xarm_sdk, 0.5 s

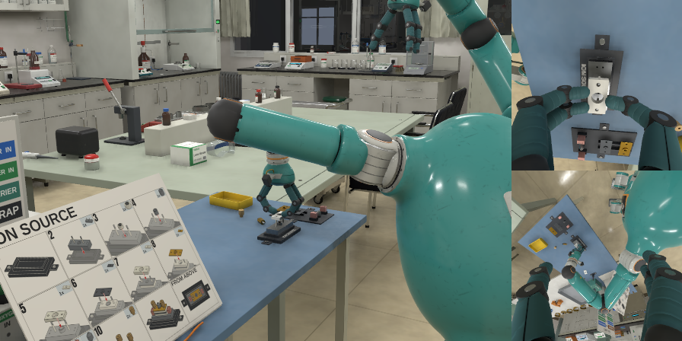R 283 64 507, -3 26 -97, -99 -14 -1, 126, tips 0 -75 146, 12 74 147, -12 74 147. L 395 322 57, -4 -3 -100, 77 64 -5, 20, tips 0 20 130, 12 -17 131, -12 -17 131. Base. Camera -1019 911 567, 91 -33 -24, -35 -94 -1
right.set_servo_cartesian([283.4, 63.9, 507.1, -179.4, 15.0, -81.5])
right.set_gripper_position(850)
right.move_thumb(0.0, -74.9, 145.6)
right.move_index(11.5, 73.6, 146.7)
right.move_middle(-11.5, 73.7, 146.7)
left.set_servo_cartesian([394.7, 321.5, 57.3, -177.1, 0.2, 129.5])
left.set_gripper_position(133)
left.move_thumb(0.0, 19.8, 129.5)
left.move_index(11.5, -16.9, 131.2)
left.move_middle(-11.5, -17.0, 130.7)
base.move(0.0, 0.0, 0.0)

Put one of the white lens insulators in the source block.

right.set_servo_cartesian([283.3, 63.8, 507.1, -179.4, 15.0, -81.5])
right.move_middle(-11.5, 73.6, 146.8)
left.set_servo_cartesian([394.7, 321.6, 54.1, -176.9, 0.0, 129.5])
left.set_gripper_position(33)
left.move_thumb(0.0, 13.9, 126.8)
left.move_index(11.5, -13.1, 129.7)
left.move_middle(-11.5, -12.2, 128.4)
